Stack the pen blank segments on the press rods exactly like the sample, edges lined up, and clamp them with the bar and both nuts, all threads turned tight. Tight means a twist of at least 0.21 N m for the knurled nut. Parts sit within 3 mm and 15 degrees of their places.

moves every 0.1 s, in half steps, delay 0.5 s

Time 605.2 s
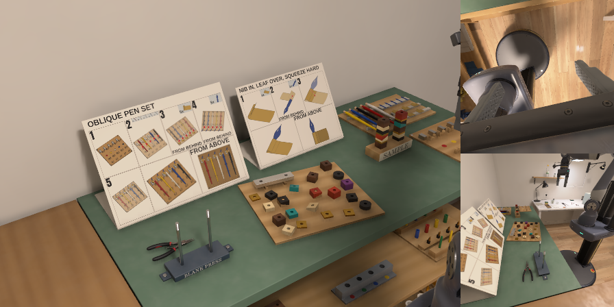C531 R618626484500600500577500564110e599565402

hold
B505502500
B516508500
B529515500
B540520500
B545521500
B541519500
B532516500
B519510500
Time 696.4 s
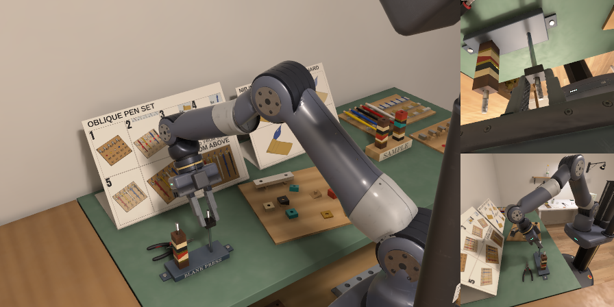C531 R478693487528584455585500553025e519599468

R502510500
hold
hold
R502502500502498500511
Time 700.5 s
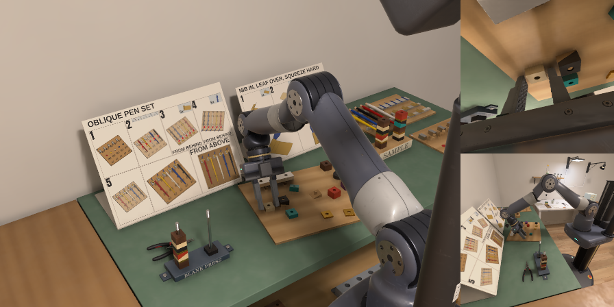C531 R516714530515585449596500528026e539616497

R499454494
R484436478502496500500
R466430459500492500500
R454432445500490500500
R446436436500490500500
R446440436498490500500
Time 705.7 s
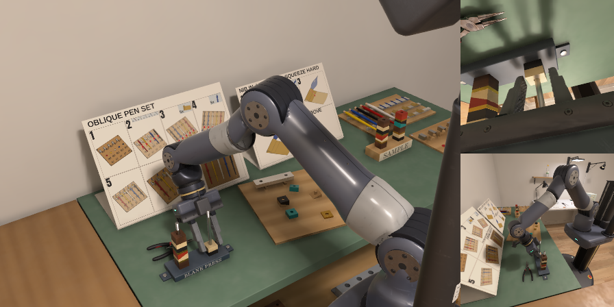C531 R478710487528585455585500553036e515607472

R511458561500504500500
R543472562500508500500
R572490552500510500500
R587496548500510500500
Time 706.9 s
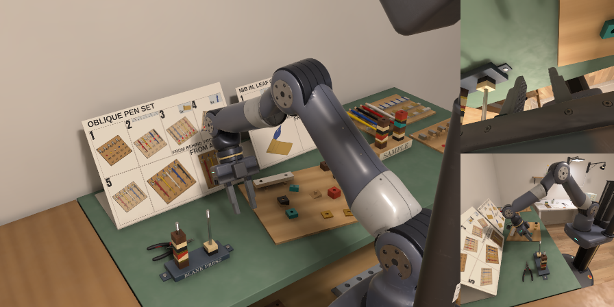C531 R505701512522585451591500541036e533602484

R599502511500510500500
R597502511500508500500
R591502512500508500500
R575502509502508498500
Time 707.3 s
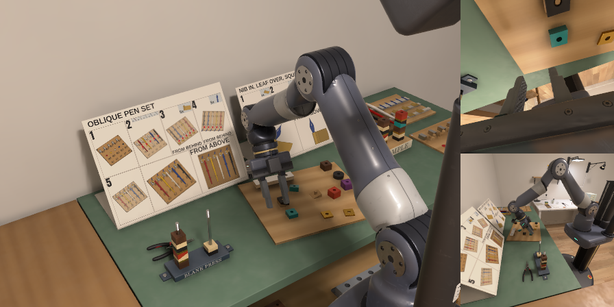C531 R523702516519585450594500535036e542599486

R552502505
R527500501500502500500
R508498501
hold
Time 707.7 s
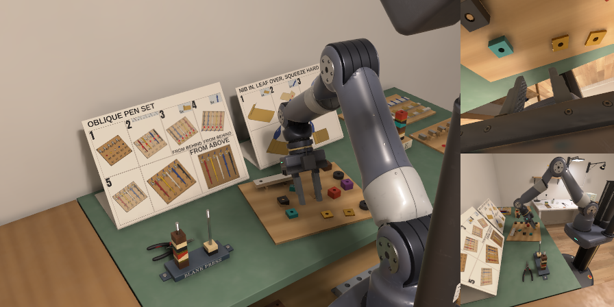C531 R545703519515585449596500528036e554596489

hold
hold
hold
R500500498
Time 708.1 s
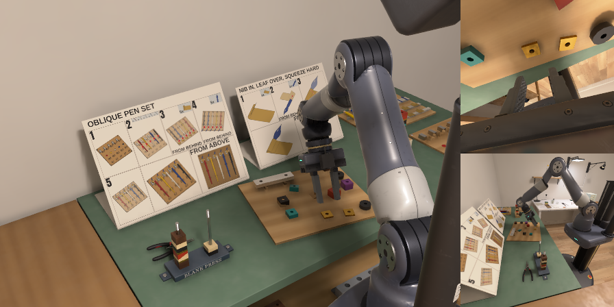C531 R554703521513585449597500525036e560595490

hold
R500500498
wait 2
R500514498
R500530500
R502542500
R502544500
R502534498
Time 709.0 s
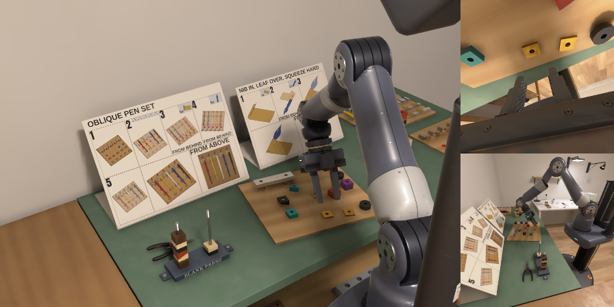C531 R554703521513585449597500525036e560595490

R500522498
hold
R500502500
R502500500500500500464
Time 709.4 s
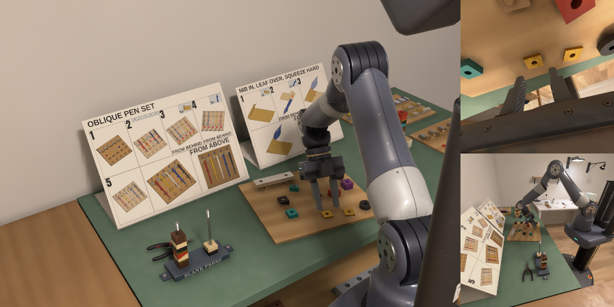C531 R554712521513585449597500525036e560600494

hold
R502498498
hold
hold
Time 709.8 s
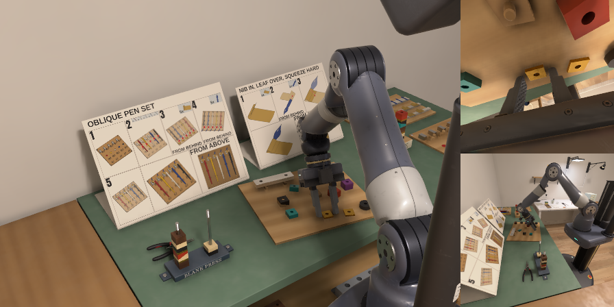C531 R554715521513585449597500525036e559602495

hold
R500478498
R495456497
R471440487500498500500
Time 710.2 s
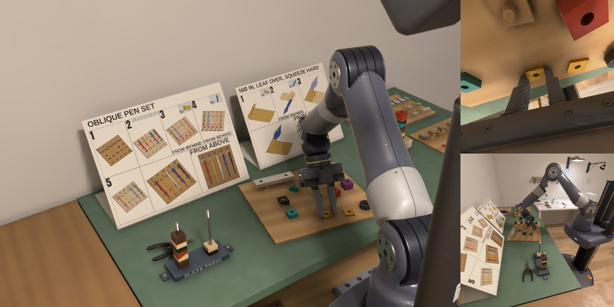C531 R554715521513585449597500525025e559602495

R447438473500494500500
R427444466500490500500
R419452463500490500500
R416454462500492500500
R418454461500492500500
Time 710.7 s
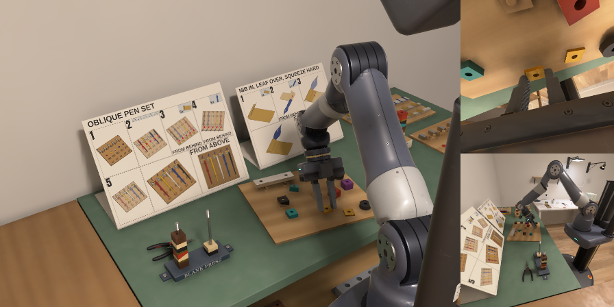C531 R553708520513585449597500525025e559599493

R416454460498490500500
R418456461498490500500
R419456463500490502500
R417454464500490502500
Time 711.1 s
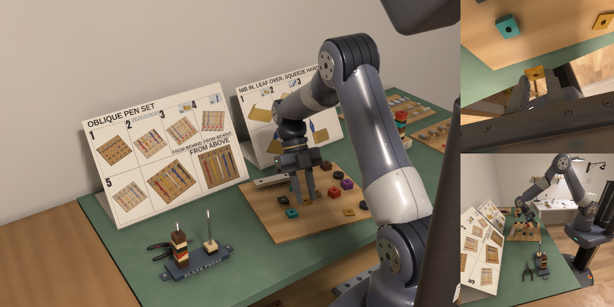C531 R534695512518585451595499533025e550590482

R416456462498492500500
R414458460498492500500
R414464460500490500500
R414472460500490500500
